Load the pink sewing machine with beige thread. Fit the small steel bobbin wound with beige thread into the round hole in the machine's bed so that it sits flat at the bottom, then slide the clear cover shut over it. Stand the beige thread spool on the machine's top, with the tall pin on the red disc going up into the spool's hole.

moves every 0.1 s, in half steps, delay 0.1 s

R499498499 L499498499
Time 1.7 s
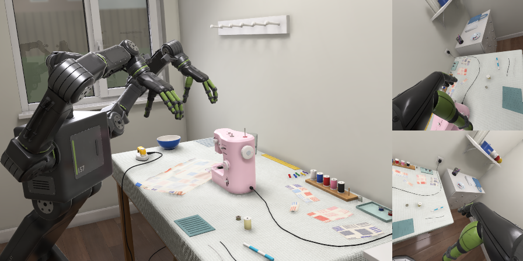C514 R470566572500600500592500462096t515488623i521606624m504606625r487607622l472604602e419530511 L498569649500600501407500537096t515512623i521394624m504394625r487393622l472396602e433558708

Lm500502500
Li498500500m500519499r500511501l500502501
Li496500500m500544485r500542494l502524507
Li495500500m501555462r502564467l506554496
Lm502542456r503552448l507561468
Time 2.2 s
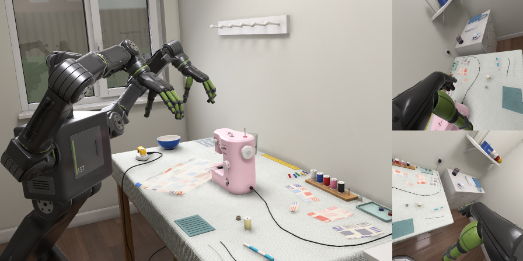C514 R470566572500600500592500462096t515488623i521606624m504606625r487607622l472604602e419530511 L498569649500600501407500537086t515512623i518395624m504427618r487422620l473410608e434558708

Li498500500m502518468r502524456l505539455
Lm501504487l501511465
Lm501501494r500500495l500500483
Lt500499500i500501500m500500496r500499495
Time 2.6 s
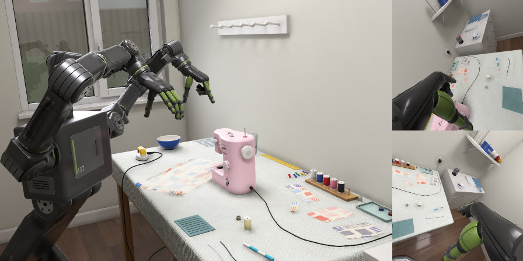C514 R470566572500600500592500462096t515488623i521606624m504606625r487607622l472604602e419530511 L498569649500600501407500537072t515512623i516395624m506456578r490461570l478461564e434558708

L500512494497496500500t500489501i500511501l501500497
L506534489493490498500t500486501i500512501
L516560485489484497500t500485501i500515501
L523582481485478498500t500487500i500514500
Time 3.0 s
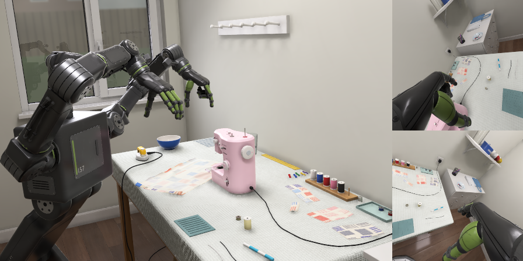C514 R470566572500600500593500462096t515488623i521606624m504606625r487607622l472604602e419530511 L500574648501600497405502532055t515501624i516406625m506456575r490460566l479461560e434561709

L525588480482476498500t500487500i500513500
L522580477485480498500t500492500i500507500e564642493
L521576475485480498500t500486499i500512499m500500498r500500499l500500499e571656470
L524586478485476498500t500497500i500504500m500500499r500501500
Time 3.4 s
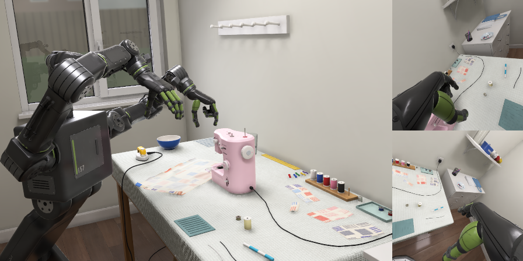C514 R470566573500600500593500462096t515488623i521606624m504606625r487607622l472604602e419530511 L506593643504599484401507515034t515487624i516420625m506456575r490460566l479461560e445584710

L525596477482474498500t500498500r500501500
L524596478482474498500t501491499i501510499r500500499
L524598478482474498500t501477495i502523494m500500497r500500497l501500498
R496498498 L525598477482474498500t499501500i499498500m500500501r500499500l500500501
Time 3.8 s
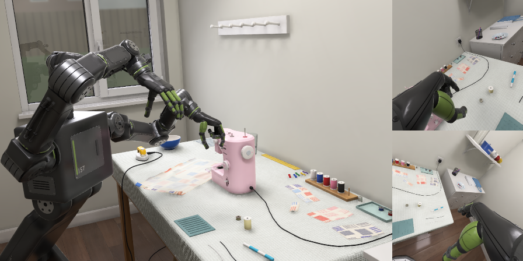C514 R470566572500600500593500462096t515488623i521606624m504606625r487607622l472604602e419530511 L512614638510595471401509495020t516478624i516430625m506456574r490460565l479461559e450613703

L525598477480474496500t499509501r500500501l500500501
L525598477480472496500m500500502
L527600476482472498500t500506501
L527600476482474498500
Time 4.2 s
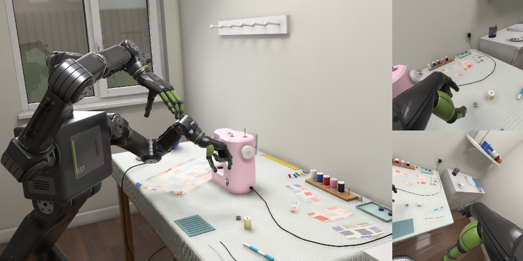C514 R470566572500600500593500462096t515488623i521606624m504606625r487607622l472604602e419530511 L519636632519590460404508473026t515482624i515425625m506456574r490460566l478461560e443632696

L524598476480474496500
L521592475482474495500
L518586475483476496500e463554447
L518582475485478498500e468546448
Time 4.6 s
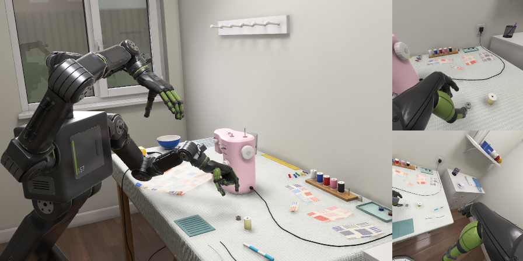C514 R470566572500600500593500462096t515488623i521606624m504606625r487607622l472604602e419530511 L525657627529583452411505455028t515483625i515424625m506456574r490460566l478461560e434648685

L515576478486480497500e470542446
L511558482489484497500e475532455
L506538486493488498500e484520468
L503518492e492510483
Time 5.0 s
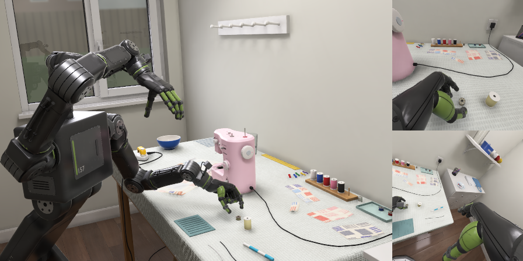C514 R470566572500600500593500462096t515488623i521606624m504606625r487607622l472604602e419530511 L528672622537577448418501443028t515483625i515424625m506456574r490460566l478461560e428657674

L500504497
hold
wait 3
L497494500
hold
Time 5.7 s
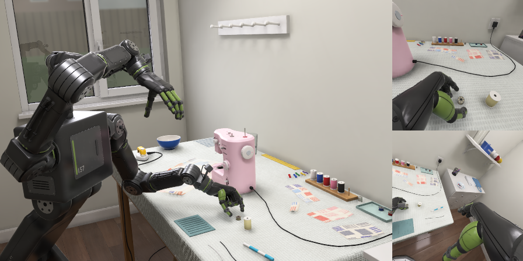C514 R470566572500600500593500462096t515488623i521606624m504606625r487607622l472604602e419530511 L529674622538577449419501442028t515483625i515424625m506456574r490460566l478461560e427658672

hold
hold
L500498497t500494500i500504500
L502500496497500500500
L502502496i500504500
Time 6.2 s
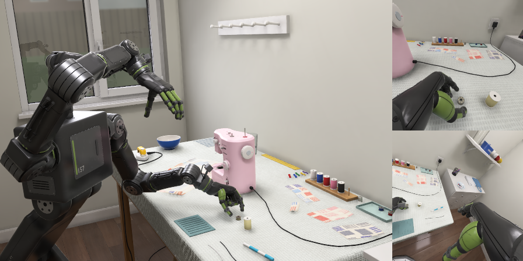C514 R470566572500600500593500462096t515488623i521606624m504606625r487607622l472604602e419530511 L529673622538577448419501442024t515480625i515426625m506456574r490460566l478461560e427658672

L503504497t501492498i501507499m500500499r500500499l500500499
L504504496t500499500i500502500m500500501r500499500l501500500
L503502494500498500500t501493499i501506499m500500499r500500499l501500499
L502502496t499503501i499498501m500500501r500500501l500500501
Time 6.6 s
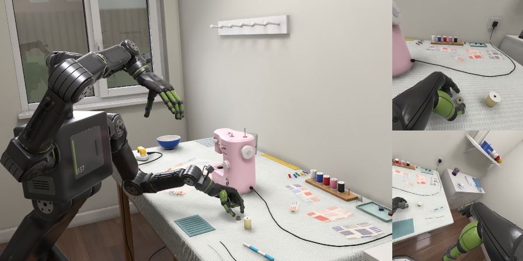C514 R470566572500600500593500462096t515488623i521606624m504606625r487607622l472604602e419530511 L530675621538576448419500441016t515474624i516431625m506456574r490460566l479461559e427658671

L500504497
L499504499
L497502500t500502500i500499500
L497502500
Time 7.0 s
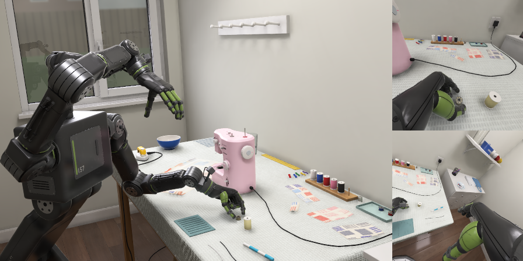C514 R470566572500600500592500462096t515488623i521606624m504606625r487607622l472604602e419530511 L530676621538576448419500441018t515476625i515429626m506457574r490460566l478461560e427659670

L497502500
L499502499
L499502499
L499502499
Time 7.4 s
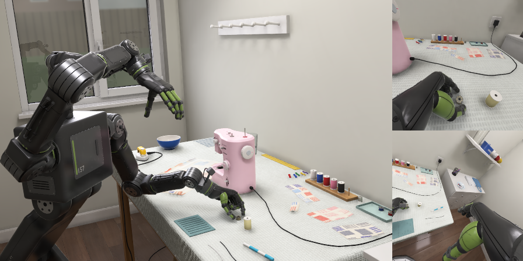C514 R470566572500600500593500462096t515488623i521606624m504606625r487607622l472604602e419530511 L530677621538576448419500441019t515477624i515429625m506456574r490460566l478461560e427659670

L497502500
L497502500
L499502499
L499502499
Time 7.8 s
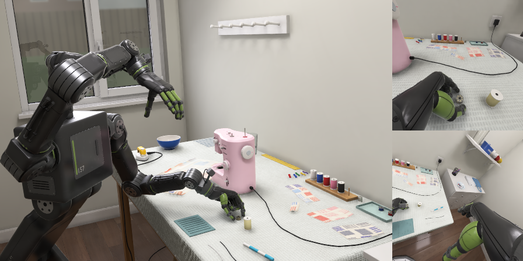C514 R470566572500600500593500462096t515488623i521606624m504606625r487607622l472604602e419530511 L530678621538576448419500441019t515477624i515429625m506456574r490460566l478461560e427659669

L499500499
L497502500
L497502500
L499498499
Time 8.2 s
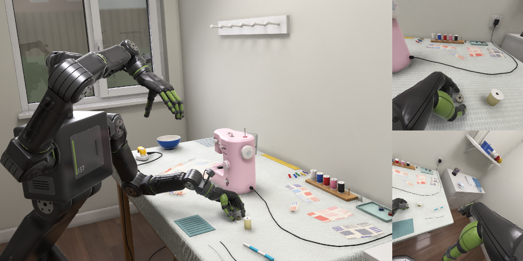C514 R470566572500600500593500462096t515488623i521606624m504606625r487607622l472604602e419530511 L530678621538576448419500441019t516477624i515429625m506456574r490460566l478461560e426659669

Lt499501500
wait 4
L499496499500502500500
Lt499496500i499505500
Li500505500
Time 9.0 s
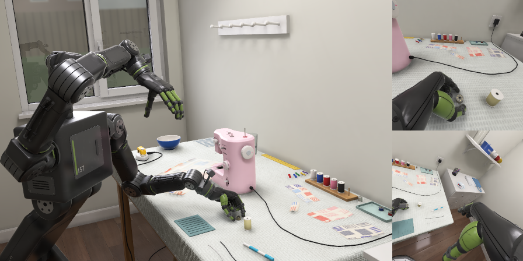C514 R470566572500600500593500462096t515488623i521606624m504606625r487607622l472604602e419530511 L530678621538576448419500441019t515477624i515429625m506456574r490460566l478461560e426659670

L499496499t500495500i500505500
Lt500496500i500506500
Lt500496500i500505500
Lt500496500i500506500
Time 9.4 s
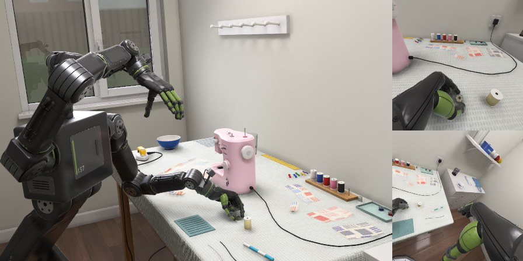C514 R470566572500600500593500462096t515488623i521606624m504606625r487607622l472604602e419530511 L530678621537576447419500442012t515472624i515435626m506456574r490460566l478461560e427659670

Lt500496500i501506500
Lt501498499i501504499l501500499
Lt501494498i501507497m500500498r500500498l501500498
Lt501489497i502511496m500500497r500500497l501500497
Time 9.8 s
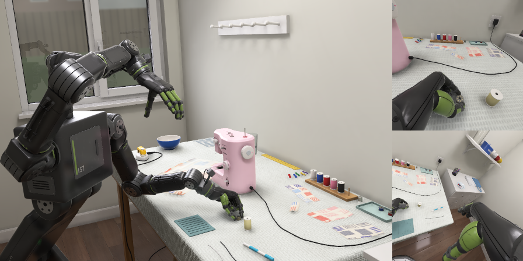C514 R470566572500600500593500462096t515488623i521606624m504606625r487607622l472604602e419530511 L530678621537576447419500442008t515471625i516439626m506456575r490460566l478461560e427659670

Lt501488497r500500497
Lt501488497m500500497r500500497l501500497
Lm500500497r500500497
Lm500500497r500500497l501499498
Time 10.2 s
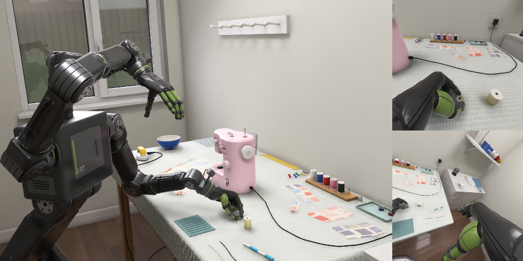C514 R470566572500600500593500462096t515488623i521606624m504606625r487607622l472604602e419530511 L530678621537576447419500442007t515470624i516440625m506456571r490460563l479461557e427659670

Lm500500497r500500497l500500498
L499492499
L499472499500492500500m500500497r500499497l500500498
L497448500501484499500
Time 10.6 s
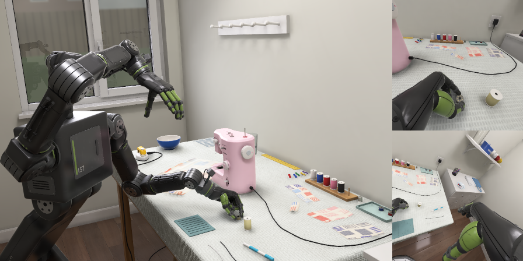C514 R470566572500600500593500462096t515488623i521606624m504606625r487607622l472604602e419530511 L530677621538577448419500441007t515470624i516440625m506456568r490460559l479461554e427659670

L493434507500478500500m500500497l500499498
L489428518500472500500
L480440540501470501500m500499497r499499499l500499499e506502489
L470458562501468501500e490500507
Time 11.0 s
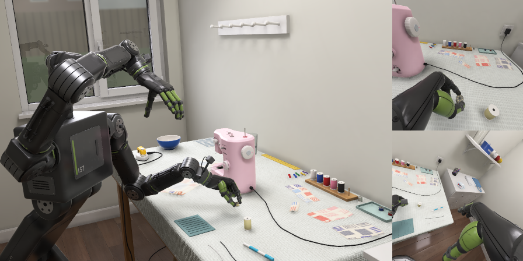C514 R470566572500600500593500462096t515488623i521606624m504606625r487607622l472604602e419530511 L529663624547576456432500427007t515470624i516440625m507456564r490459557l479460552e429660664

L464474582501468499500
L461484593501468499500r500499499l500499499
L459488597500466500500
L459488594501466501500e462498518
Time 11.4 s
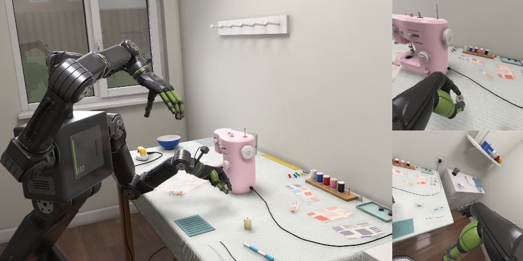C514 R470566572500600500593500462096t515488623i521606624m504606625r487607622l472604602e419530511 L521658643556576468451500413007t515470624i516440625m507455563r490458556l478459551e423661667

L459488594501466501500e465496521
L460488596501468499500e465496518
L462488597501468499500e467496514
L460488596501466501500e473494512
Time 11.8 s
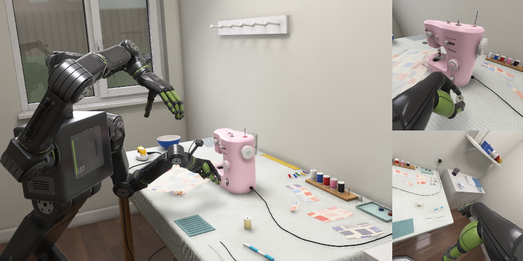C514 R470566572500600500592500462096t515488623i521606624m504606625r487607622l472604602e419530511 L513656665563576483474500403007t515470624i516440625m507455563r490458556l478458551e415660671

L460488596501466501500e477494510
L460490596501466501500e478496509
L460490596500466500500e481496509
L462488595501466499500e488496511
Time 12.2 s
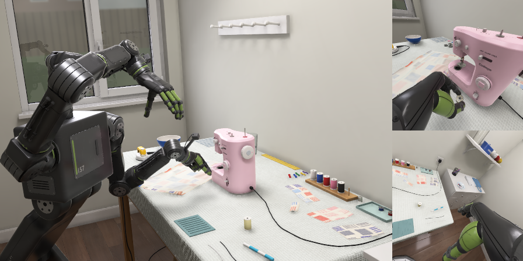C514 R470566572500600500593500462096t515488623i521606624m504606625r487607622l472604602e419530511 L504654687564577500500500400007t515470624i516440625m507455563r490458556l478458551e409659673

L469490594503466500500e500496508
L479492593501466501500e512494510
L499496579500474500500e525494512
L520502563501482499500e532494514
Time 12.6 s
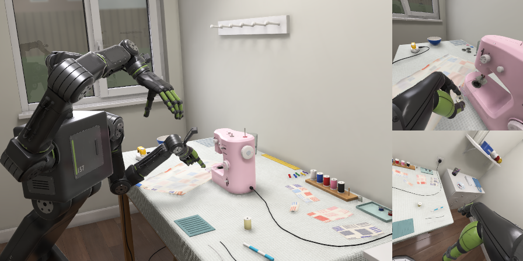C514 R470566572500600500593500462096t515488623i521606624m504606625r487607622l472604602e419530511 L499653708562577515524500403007t515470624i516440625m507455563r490458556l478458551e409658675

L539508548e538492514
L549510539e540490514
L546510526e536490510
L535506514
